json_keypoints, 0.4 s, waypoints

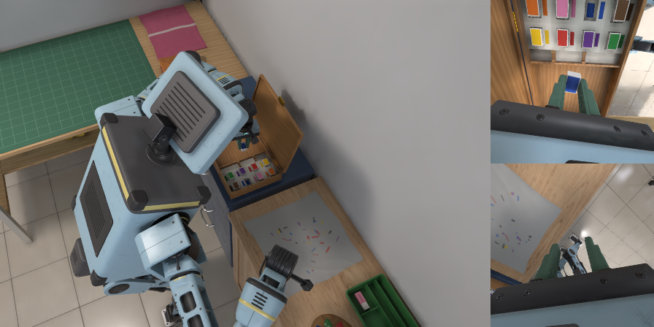R 303 -439 176, 1 0 -100, -64 -77 0, 42. L 453 127 122, 0 1 -100, -98 18 0, 21. Base. Camera 31 -759 1445, 25 50 -83, 91 -42 1
{"right": {"points": [302.3, -438.4, 295.9, 323.2, -414.7, 176.0, 283.3, -462.3, 175.8]}, "left": {"points": [452.4, 125.7, 241.9, 432.8, 130.4, 121.9, 472.9, 123.3, 122.0]}, "base": [0.0, 0.0, 0.000]}

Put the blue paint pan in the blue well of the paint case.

{"right": {"points": [302.2, -438.4, 295.9, 323.2, -414.6, 176.1, 283.3, -462.3, 175.8]}, "left": {"points": [427.2, 26.3, 229.0, 416.9, 26.8, 109.0, 436.9, 26.5, 109.0]}, "base": [-0.1, 0.0, 0.000]}
